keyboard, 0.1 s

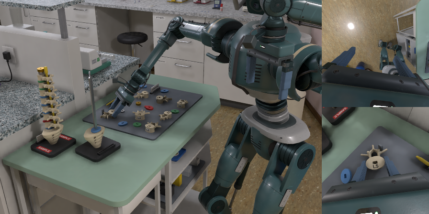R -246 808 1603, -62 74 -26, -40 -1 92, 50. L 257 378 880, 0 100 0, -46 0 89, 110. Base. Camera 1639, -1 44 90, 100 2 0

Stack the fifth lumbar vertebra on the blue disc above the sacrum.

R> a3 r13 s4 e1 x3
